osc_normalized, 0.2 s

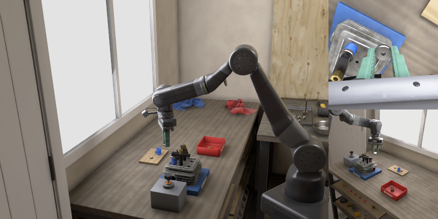R 538 328 165, 0 -1 -100, 93 -38 0, 24. Base. Camera -633 1105 785, 79 -52 -31, -56 -83 -4

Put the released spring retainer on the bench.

[0.163, 0.092, -0.241, 0.000, 0.000, 0.000, 1.00, 0.000, 0.000, 0.000]
